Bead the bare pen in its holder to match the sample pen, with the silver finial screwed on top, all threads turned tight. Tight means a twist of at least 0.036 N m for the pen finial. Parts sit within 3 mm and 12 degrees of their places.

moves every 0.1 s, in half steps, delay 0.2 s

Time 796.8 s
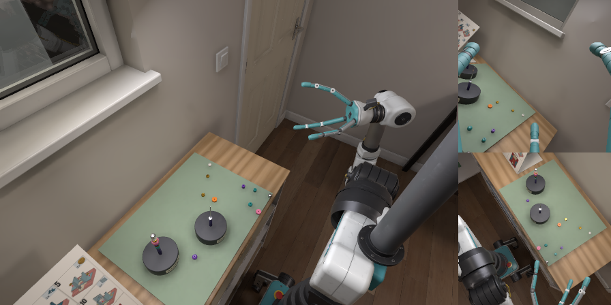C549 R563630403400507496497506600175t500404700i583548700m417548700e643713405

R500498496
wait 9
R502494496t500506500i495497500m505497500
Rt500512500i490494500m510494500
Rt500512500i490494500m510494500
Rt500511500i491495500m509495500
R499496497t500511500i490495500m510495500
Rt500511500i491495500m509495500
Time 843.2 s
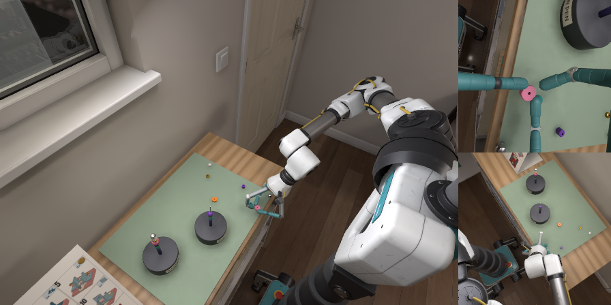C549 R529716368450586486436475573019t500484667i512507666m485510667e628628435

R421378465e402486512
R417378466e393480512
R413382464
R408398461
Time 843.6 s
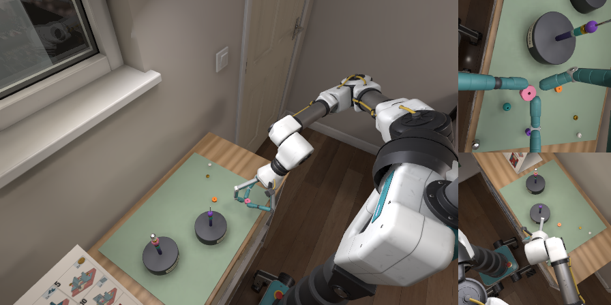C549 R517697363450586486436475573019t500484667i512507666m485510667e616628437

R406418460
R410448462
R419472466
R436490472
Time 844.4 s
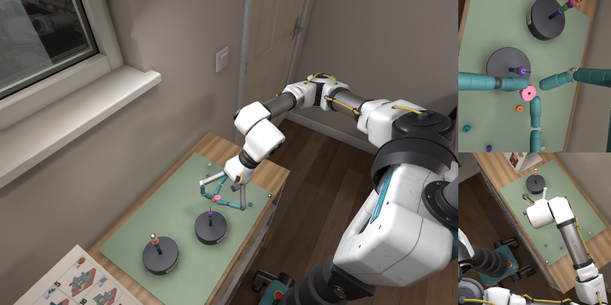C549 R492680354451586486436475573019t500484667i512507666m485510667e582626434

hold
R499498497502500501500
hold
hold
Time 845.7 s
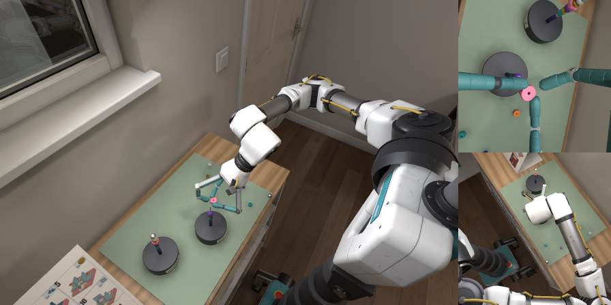C549 R489681352450586487436474573019t500484667i512507666m485509667e578627432

R491506487
R491506487
R493508490
R497510492
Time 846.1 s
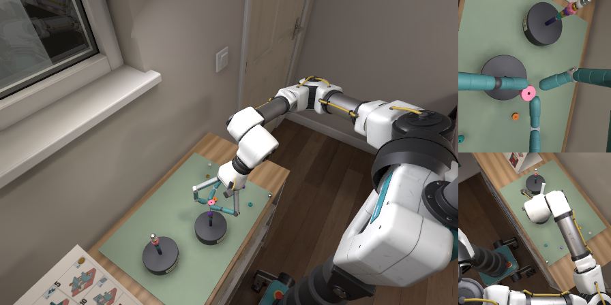C549 R488681351450586487436474573019t500484667i512507666m485509667e576628431

R500512496
R500512496
R502512496
R500510496
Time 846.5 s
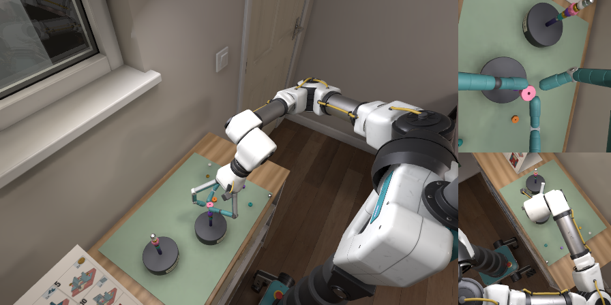C549 R487683350450586487436474573019t500484667i512507666m485509667e575629430

R501508498
hold
hold
hold
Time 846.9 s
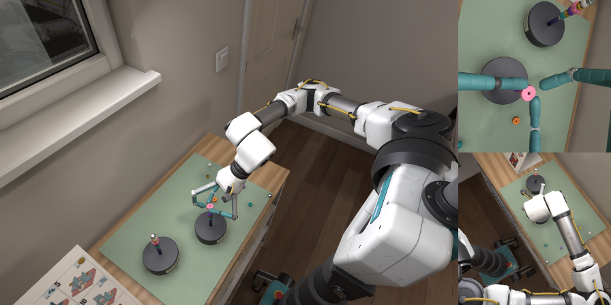C549 R487685350450586487436474573019t500484667i512507666m485509667e575630430

R500498496t500501500m503496498
hold
R500500496
R502508496
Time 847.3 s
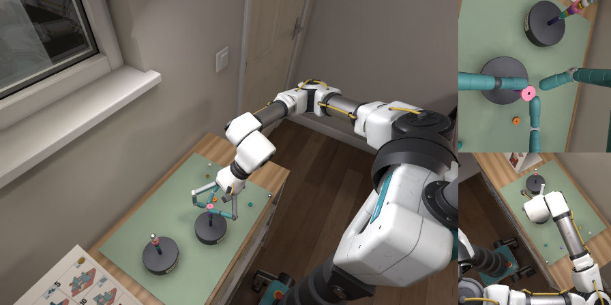C549 R487685350450586487436474573019t500483668i512507666m485509667e575630430

R502520496
R501530498
R501534498
R499530497
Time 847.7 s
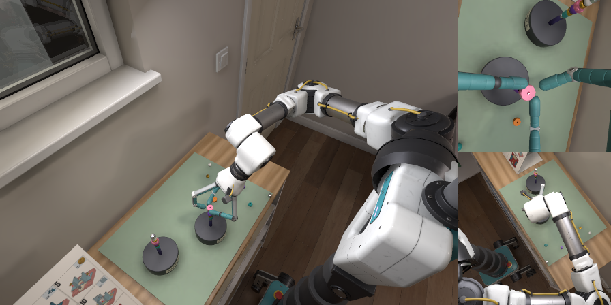C549 R487687350450586487436474573019t500483668i512507666m485509667e576631430

R500524496m503497498
R502514496t500501500m501499499
Rt500499500m499500500
R501502498i501501500m499501500
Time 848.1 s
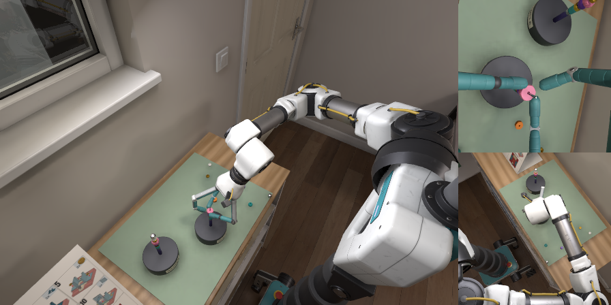C549 R487692350450586487436474573019t500483668i512507666m485509667e577633430

Rt500498500i502501500m498501500
Rt500497500i503502500m498501500
Rt500496500i505503500m497501500
Rm498501500
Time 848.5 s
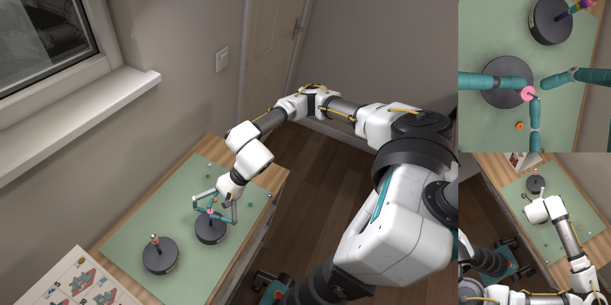C549 R487693350450586487436474573023t500481668i513508667m483510668e577634429

Ri503502501
hold
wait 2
R500480496t500499499i502501500m499500500
R500462496
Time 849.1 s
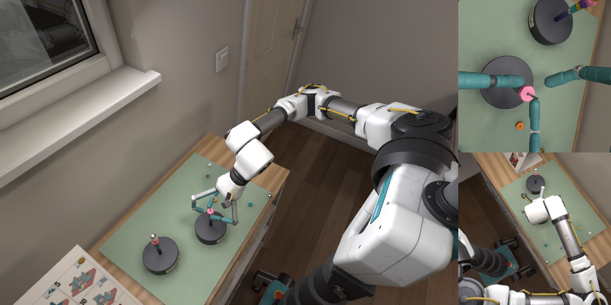C549 R487693350450586487436474573031t500478668i518511667m481511668e577634429

R499436497
R500420500t500503500i498499500m502499500
R500420513499502497500t500502499i497498499m503498498
R500434529501504494500t500501500i498499500m502499500
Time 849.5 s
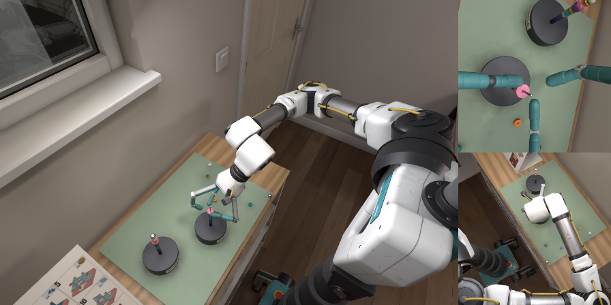C549 R487687350450586487436474573033t500477667i520512667m480511668e576632430

R497460558501508487500t500501499i498499499m502499499
R494486583502510481500t500502499i498499499m502499499
R492514607503514475500t500501501i500500501m500500501
R491536617502518472500m499501501
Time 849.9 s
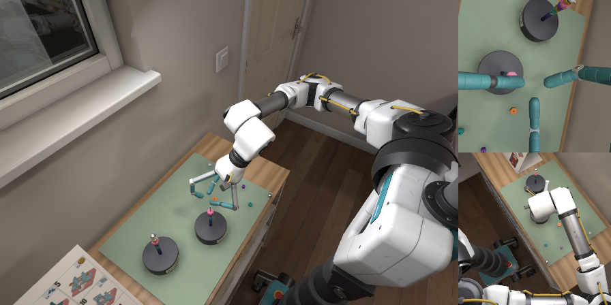C549 R487678356453588488437476574027t500479666i517510667m483510667e575625432

R492558622503520470500
R491572617504520469500
R491584613504520469500
R491590608504520467500
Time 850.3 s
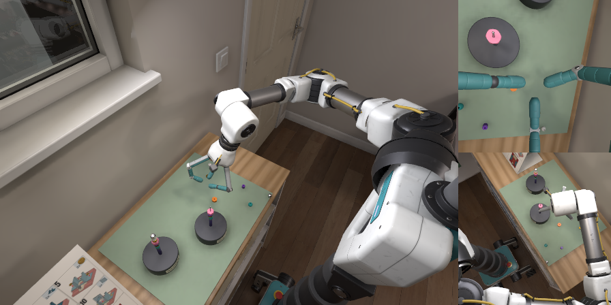C549 R486684374466594492441485580027t500480668i517510668m483510667e580623434

R491594608504520469500
R492594607504520469500
R492590602505518471500
R492584593506518474500
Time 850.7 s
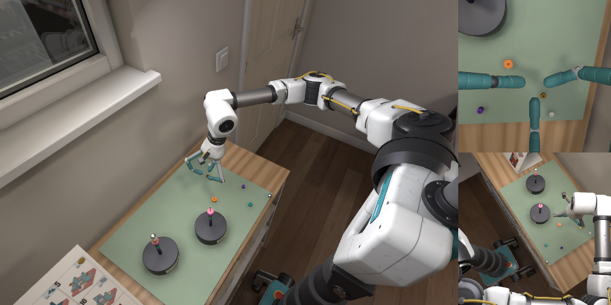C549 R486699393483598496448494585028t500480668i517510668m483510667e579625433

R494576574506514478500
R496570556503510484500
R497556534502506490500
R500544518
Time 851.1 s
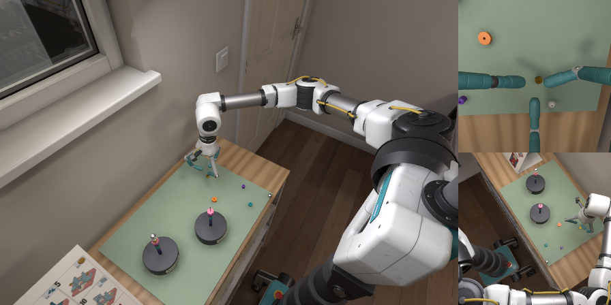C549 R485712408497600499456500590028t500480668i517510668m483510667e574628430

hold
R500512500
hold
R501500498
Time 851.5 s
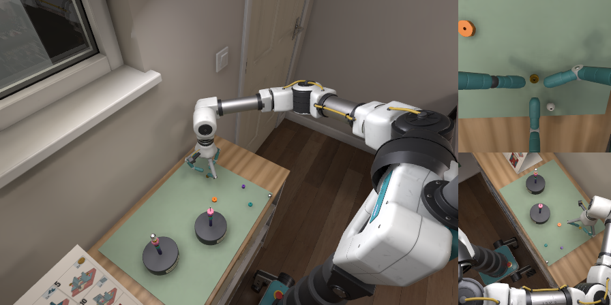C549 R486719411501600499457501591028t500480668i517510668m483510667e571630428

hold
hold
R504510497
R504524497
R504538497
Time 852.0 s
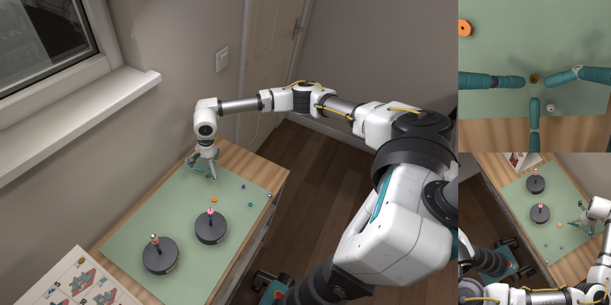C549 R486720411500600500457500591028t500480668i517510668m483510667e571631428

R504542497
R502536496
R501526498
R501516498
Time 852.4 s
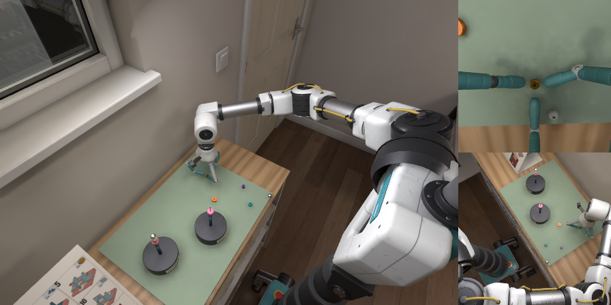C549 R486726411500600500458500591028t500480668i517510668m483510667e571633427

hold
hold
Rt500502500i497498499m502499500
R499500497t500505500i495497499m504497500
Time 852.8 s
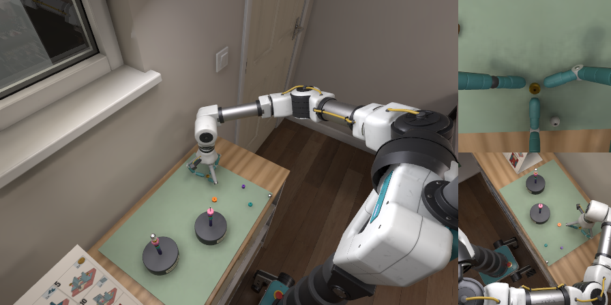C549 R486728411500600500457500591027t500480667i517510668m483510667e571634427

hold
Rt500504500i496498500m504498500
Rt500504501i496498501m504498500
Rt500504501i496498501m504498500
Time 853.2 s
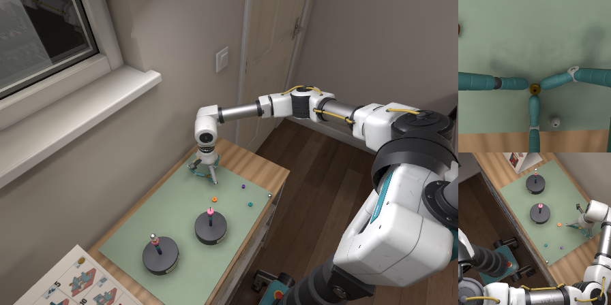C549 R486729411500600500457500590018t500484667i513507667m486507667e571634427

Rt500504501i496497500m504498500
Rt500501500i499499499m501500499
Rt500502498i497498497m503498497
hold
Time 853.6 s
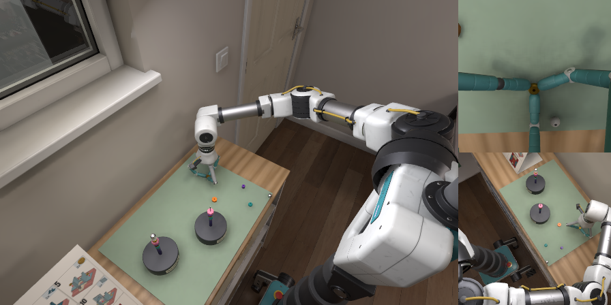C549 R486728411500600500457500590011t500487668i510505668m489506668e571634427

Rm503498499
Ri497499499
hold
hold
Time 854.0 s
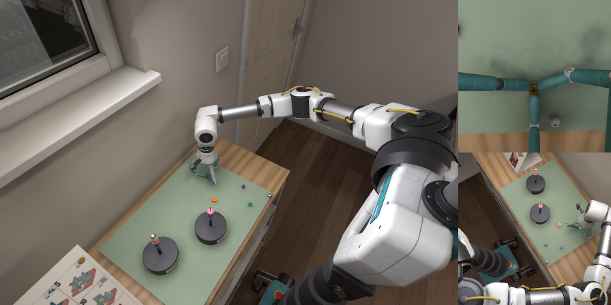C549 R486729411500600500457500591011t500487666i509505667m489506667e571634427

R502482496
R502460492
R502432477500496500500m503499498
R505412456500492500500
